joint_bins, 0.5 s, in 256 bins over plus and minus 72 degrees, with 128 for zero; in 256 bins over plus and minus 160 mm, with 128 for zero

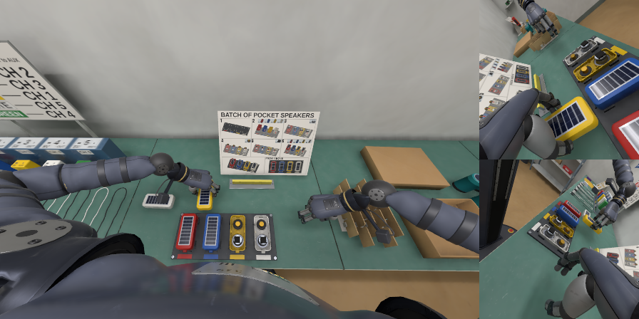R joints 54 70 -88 118 101 -48 -70, 330 -215 88, 0 0 -100, -19 98 0, 52, tips 15 13 124, 24 80 126, 6 80 126, -10 40 66, -21 39 60. L joints 37 69 -72 120 81 -40 -38, 354 202 76, 0 0 -100, -22 97 0, 52, tips 15 -14 124, 24 -81 125, 7 -81 125, -10 -42 56, -22 -42 51. Torso joints 761. Base. Camera 122 14 683, 57 11 -81, 19 -98 0

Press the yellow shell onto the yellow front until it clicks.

128 128 128 128 128 128 128 137 128 128 128 128 128 128 128 128 128 128 128 128 128 128 128 116 106 125 149 71 113 180 99 128 128 128 128 128 128 128 128 128 128 128 128 128 128 128 128 128 128 128
